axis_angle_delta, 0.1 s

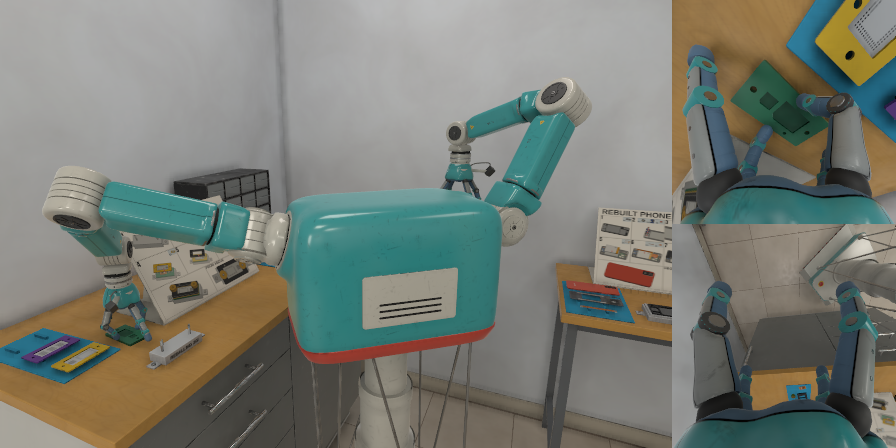R 319 -344 262, 0 0 -100, 0 100 0, 126, tips 0 -73 123, 72 0 123, 0 72 123, -72 0 123. L 250 601 13, -1 0 -100, -72 69 1, 42, tips 0 27 122, 85 0 117, 0 -29 121, -85 0 117. Base. Camera -789 299 536, 94 -22 -26, -23 -97 -2

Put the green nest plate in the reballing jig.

right position: 0.0 0.1 0.0
left position: -0.1 0.0 0.6; rotation: -0.36 0.93 -0.09 0.2; gripper: 2.7; thumb: 0.0 -1.2 -0.5; index: -0.3 0.0 0.2; middle: 0.0 1.9 -0.7; ring: 0.1 0.0 0.1
base: 0.0 0.0 0.0
